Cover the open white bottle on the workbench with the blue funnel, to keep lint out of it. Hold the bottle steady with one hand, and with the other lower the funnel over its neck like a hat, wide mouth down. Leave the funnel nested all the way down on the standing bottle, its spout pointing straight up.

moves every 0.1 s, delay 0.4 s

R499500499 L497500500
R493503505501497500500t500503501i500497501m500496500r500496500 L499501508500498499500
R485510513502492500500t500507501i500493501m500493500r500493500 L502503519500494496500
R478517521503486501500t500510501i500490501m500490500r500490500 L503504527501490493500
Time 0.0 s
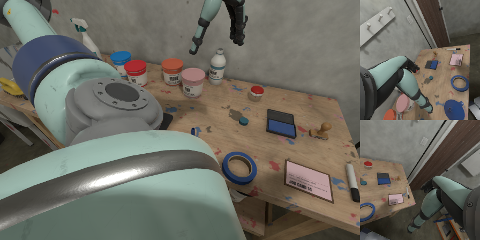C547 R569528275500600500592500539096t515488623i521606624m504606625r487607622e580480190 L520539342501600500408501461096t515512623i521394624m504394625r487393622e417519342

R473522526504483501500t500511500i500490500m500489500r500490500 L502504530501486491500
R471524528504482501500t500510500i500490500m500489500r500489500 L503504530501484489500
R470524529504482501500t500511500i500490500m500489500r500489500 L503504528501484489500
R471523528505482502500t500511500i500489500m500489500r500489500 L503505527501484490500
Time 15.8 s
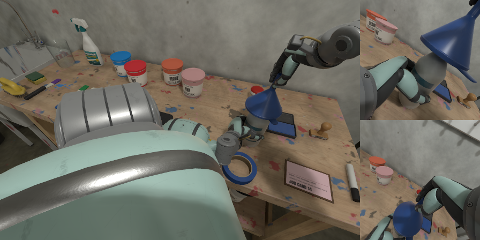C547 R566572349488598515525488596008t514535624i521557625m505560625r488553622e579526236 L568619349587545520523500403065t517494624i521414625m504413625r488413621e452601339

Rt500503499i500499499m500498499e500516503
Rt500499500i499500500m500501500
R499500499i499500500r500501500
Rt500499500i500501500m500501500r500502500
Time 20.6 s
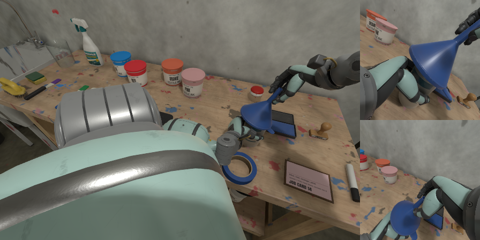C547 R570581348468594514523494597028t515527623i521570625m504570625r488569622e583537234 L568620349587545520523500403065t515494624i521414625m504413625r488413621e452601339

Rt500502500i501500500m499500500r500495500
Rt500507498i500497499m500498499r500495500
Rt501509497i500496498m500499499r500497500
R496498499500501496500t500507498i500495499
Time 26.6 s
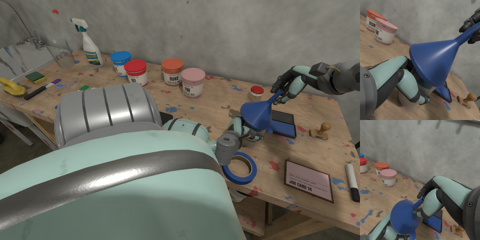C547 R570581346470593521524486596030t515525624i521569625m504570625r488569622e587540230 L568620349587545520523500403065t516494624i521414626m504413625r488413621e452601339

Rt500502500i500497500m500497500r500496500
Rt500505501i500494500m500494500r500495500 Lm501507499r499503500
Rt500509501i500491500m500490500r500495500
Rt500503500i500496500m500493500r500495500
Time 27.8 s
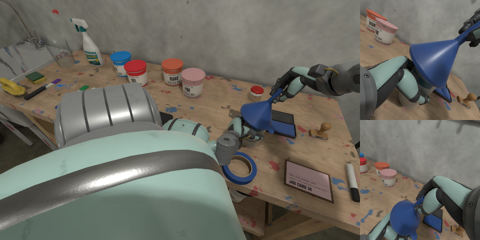C547 R570581346470593521524486596010t515536624i521561626m504559625r488556622e587540230 L567620349587545520523500403065t516494624i521414626m505413625r488413621e452601339

R489494503495500486500e486491514
R488495503494500485500e484495516
R489497502495501486500e485497516
R493498501497501491500
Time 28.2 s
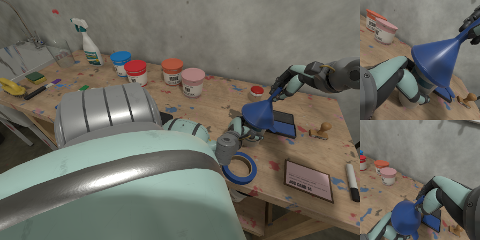C547 R569579347477596519523486596009t514536624i521561625m504559624r488555622e585536232 L567620349587545520523500403065t516494624i521414626m505413625r488413621e452601339

hold
hold
hold
R498502498
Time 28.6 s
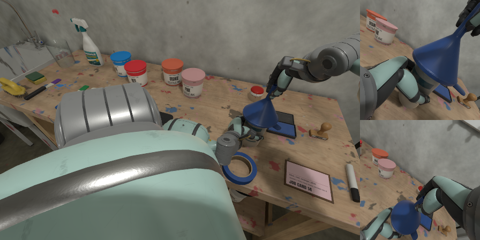C547 R566578348495599512521489597009t514536624i521561625m504559624r488555622e580532237 L568620349587545520523500403065t516494624i521414626m505413625r487413621e452601339

R497504498
R497505499
R498503499
hold
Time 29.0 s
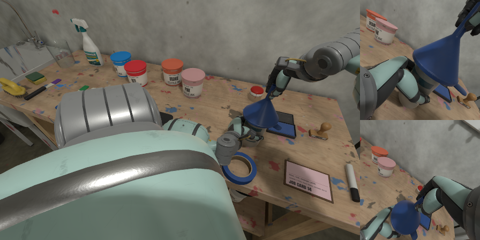C547 R566579348496599512521489597009t514536624i521561625m504559624r488555622e580532237 L567620349587545520523500403065t516494624i521414626m505413625r488413621e452601339

hold
R498500499
hold
Rt502507498i500493498
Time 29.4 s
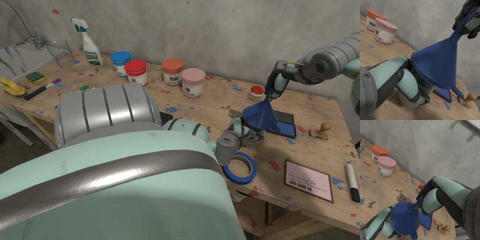C547 R566580348496599512521489597009t514536624i521561625m504559624r488555622e580532237 L568620349587545520523500403065t516494624i521414626m505413625r487413621e452601339

Rt501502500i500498500m500499500
Rt500499500i500501500m500501500
Rr500501500
Rt500499500i500501500m500502500r500502500
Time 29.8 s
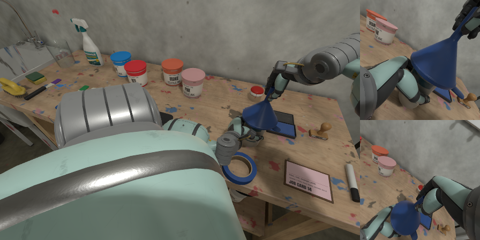C547 R566580348496599512521489597009t515536624i521561625m504559624r488555622e580532237 L568620349587545520523500403065t516494624i521414626m505413625r487413621e452601339

hold
Rt500499500i500501500r500502500
Rt500495500i500504500m500504500r500505500
Rt500491500i500507500m500508501r500511500
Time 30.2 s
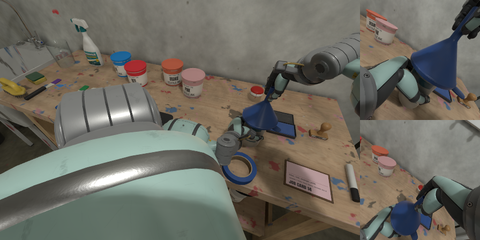C547 R566580348496599512521489597013t515534624i521563626m504560624r488556622e580532237 L568620349587545520523500403065t516494624i521414626m505413625r488413621e452601339

Rt500491500m500508501r500512500 Li499510499m499507499r501504500
hold
hold
Rt501499500m500501500
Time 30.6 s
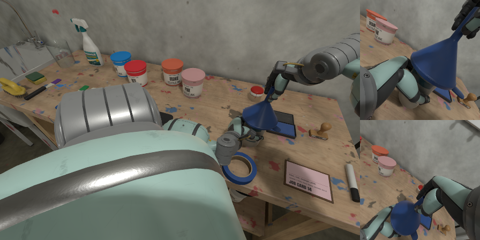C547 R566580348496599512521489597021t514529624i521567626m504565625r488562622e580532237 L568620349587545520523500403065t516494624i521414626m505413625r488413621e452601339

hold
hold
hold
R500500497504497501500 Lt499480499i499509500m500506499r500503500
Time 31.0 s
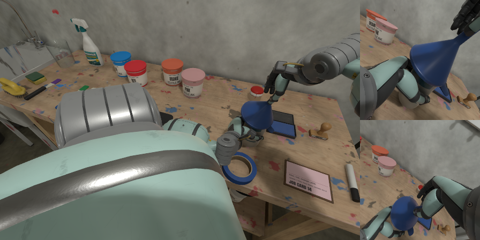C547 R566580348495599512521489597031t514524624i521571626m504570625r488571622e580532237 L568620349587545520523500403065t516494624i521414625m504413625r488413621e452601339

R502500494508494503500 Lt499481499i499508500
R504501492510492505500 Lt499483499i499507500m500505499
R503500492511492505500
R502501493510492505500 Lt499484500
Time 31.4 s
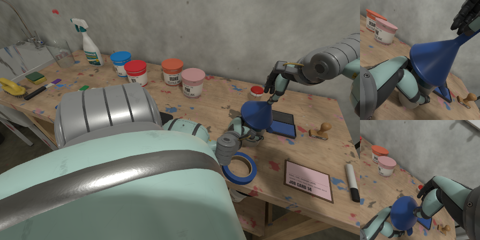C547 R566580347495599514519487597032t515524624i521571626m504570625r488571622e581533236 L568620349587545520523500403065t516494624i521414625m504413625r488413621e452601339

R501501494509493505500t500501500i500498499m500498500r500498500 Li500506500r500502500
R500501495507494504500t500503500i500496499m500499500 Lt499484500
R500500495506496503500t500508499i500494499m500498499 Lm500504500
Rt499500500i500501500m500499500 Li499506500
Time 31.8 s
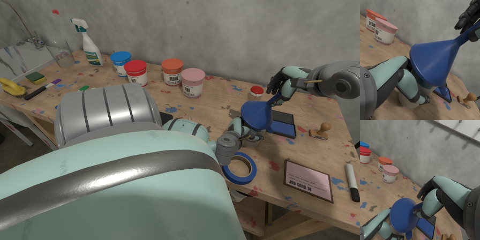C547 R568581345486595528509473596032t515524624i521571626m504570625r488571622e589540228 L567620349587545520523500403066t516494624i521414625m504413625r488413621e451601339

R498500498501499500500t500499500i500502500 Lt499484500
hold
Rt500502500i500496500m500497500r500496500
Rt500506500i500492500m500494500r500493500
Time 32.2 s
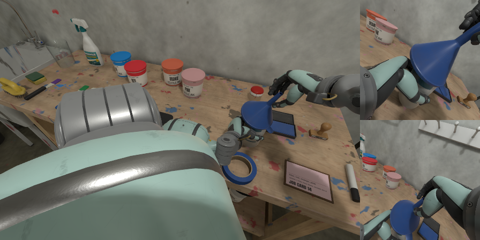C547 R569581344479591535505465594024t515528624i521566625m504568625r488569622e591545223 L567620349587545520523500403067t516495625i521414625m505412625r488413621e452601339

Rt500510500i500490500m500491500r500490500
Ri500496500m500495500r500495500
Rt500503500i500496500m500495500r500495500
Ri500498499m500500499r500496500
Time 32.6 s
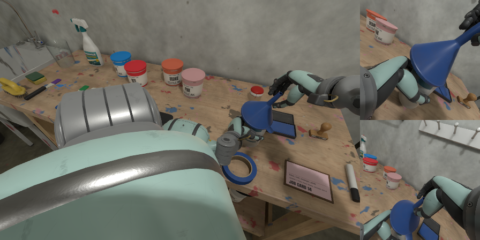C547 R569581344479591535504465594022t515528624i521565625m504565625r488565622e591545223 L568620349587545520523500403067t516495625i521414625m505412625r488413621e452601339

Rt501505498i500495498m500499499
Rt501511496i499493497m500498498
R497499499499501500500i499494498
R497496500498503499500t502510497i499493498m501497499r500499500 L498501501
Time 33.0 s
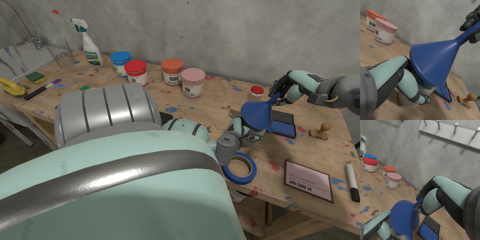C547 R569581344479591535504465594012t515533625i521560626m504559625r488558622e591545223 L568620349587545520523500403067t516495625i521414625m505412625r488413621e452601339

R496494502496505498500i500492498 L498500501
R494494503492507497500t501506499i500494499m500498500
R493495504490509496500 L498500501
R493496505489511495500
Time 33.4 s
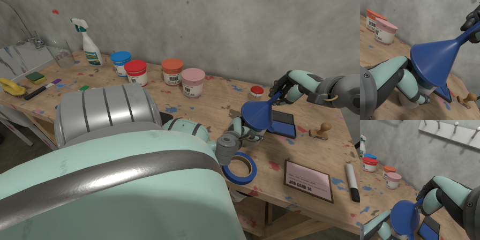C547 R569580344480592534506467594010t515535623i521560625m504559624r488556622e591544224 L567620349587545520523500403067t516495625i521414625m505412625r488413621e452601339

R493498505490511495500 L498499500
R494500504490510495500t502509497i499493498m501497499r500498500
R496500503493507497500
R497499501
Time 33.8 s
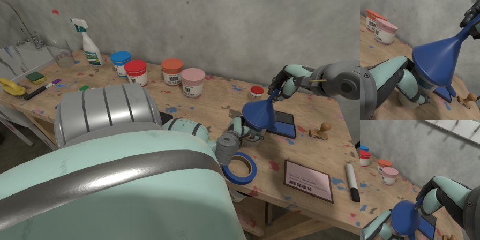C547 R567579346489597523516479596010t515534624i521560626m504559625r488555622e586536230 L567620349587545520523500403067t515495625i521414625m505412625r488413621e452601339

hold
hold
hold
hold
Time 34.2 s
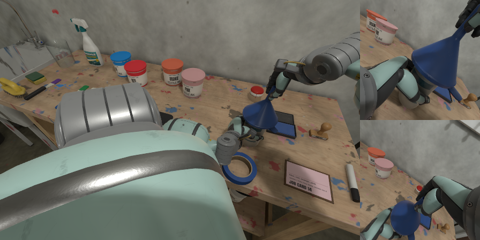C547 R567579347495599514526488596010t515534624i521559626m504558625r488553622e581532236 L567620349587546520523500403067t515495625i521414625m504412625r488413621e452601338

hold
R497499498
hold
hold
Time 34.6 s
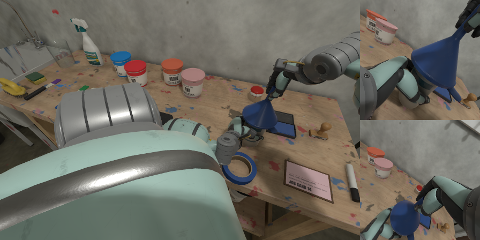C547 R566579347495599514526487596010t515534624i521559626m504558625r488553622e581532236 L567620349587546520523500403067t515495625i521414625m504412625r488413621e452601339

hold
R498501499
R498503499
hold
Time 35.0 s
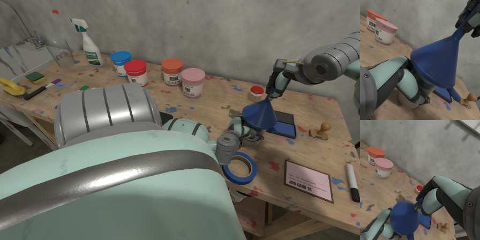C547 R566579347495599515526487596010t515534624i521559626m504558625r488553622e581532236 L567620349587546520523500403067t515495625i521414625m504412625r488413621e452601339

R498501498 L499501500t501489500i500505500m499504500r500502500
Lt500496500i500502500m500501500r500501500
L498500500t500501500i500499500m500499500r500499500
hold
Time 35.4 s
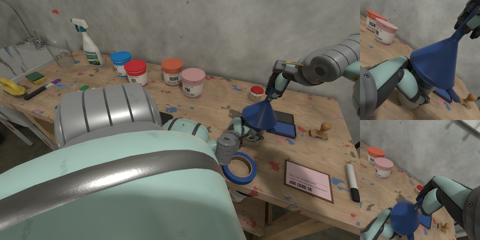C547 R566580347495599515526487596010t515534624i521559626m504558625r488553622e581532236 L567620349587546520523500403067t515495625i521414625m504412625r488413621e452601339

Li500499500m500499500r500498500
Rt501508498i500493498 Lt499500500i500499500m500499500
Lt499502500i500497500m500497500r500497500
Lt500505500i500493500m500494500r500493500
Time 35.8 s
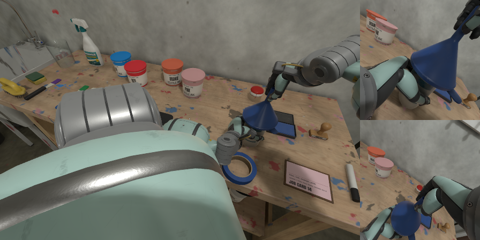C547 R566580347495599515526487596010t515534624i521559626m504558625r488553622e581532236 L567620349587546520523500403070t515497624i521413625m504411625r488412621e452601339

Lt500505500i500493500
Lt500502500
Rt501507499i500496499m500499500 Lr500499500
Rt500502500i500499500 Lt500499500
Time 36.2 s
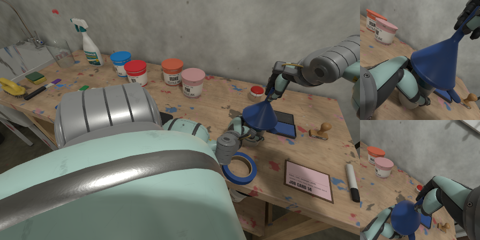C547 R566580347495599515526487596010t515533624i521559626m504558625r488553622e581532236 L567620349587546520523500403076t515500624i521409625m504408625r488408621e452601339

Rt500499500i499500500m500501500
R498500499i500500499r500501500
Ri500501500m500501500r500502500
Rt500499500m500501500
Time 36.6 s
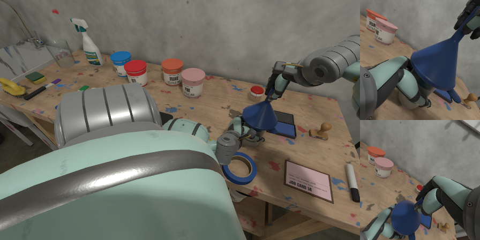C547 R566580347495599515526487596011t515533625i522559626m504558625r488553622e581532236 L567620349587545520523500403082t515502624i521405625m504405625r488404621e452601339

Ri500502500m500502500r500502500
Rt500498500
Rt500499500r500502500
Rt500501500i500501500m500501500r500505500
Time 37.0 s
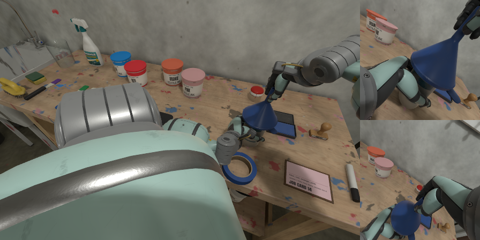C547 R566580347495599515526487596013t515532625i521561626m504559625r488555622e581532236 L567620349587545520523500403082t515502624i521405625m504405625r488404621e452601339

Rt501500500i500501500m500502500r500508500
Rt500499500i500502500m500503500r500507500
hold
hold
Rt500499500m500501500r500501500
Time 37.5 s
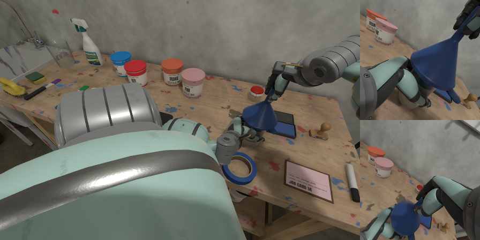C547 R566580347495599515526487596016t515531625i521562626m504561625r488559622e581532236 L567620349587545520523500403082t515502624i521405625m504405625r488404621e452601339

Rt500498500i500502500m500502500r500502500
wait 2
Rr500501500
Rt500496500i500503500m500504500r500504500
hold
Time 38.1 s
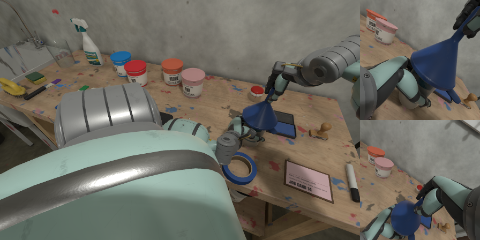C547 R566580347495599515526487596023t515528625i521566626m504566625r488566622e581532236 L567620349587545520523500403082t515502624i521405625m504405625r488404621e452601339

hold
hold
hold
hold
hold
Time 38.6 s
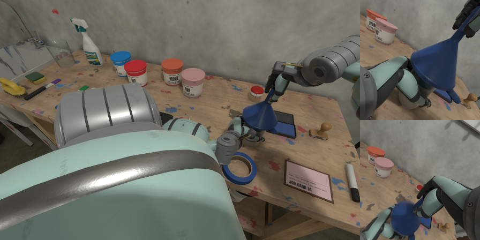C547 R566580347495599515526487596030t515524625i521569626m504570625r488570622e581532236 L567620349587545520523500403082t515502624i521405625m504405625r488404621e452601339

Lt500497500i500503500m500504500r500504500
Lt500495500i500505500m500505500r500506500
Li500505500m500505500
Lt500496500i500505500m500505500r500506500
Lt500501500i500505500m500505500r500505500
Lt500501500i500505500m500505500r500505500
Li500505500m500499500r500500501
Li500505500r500499500
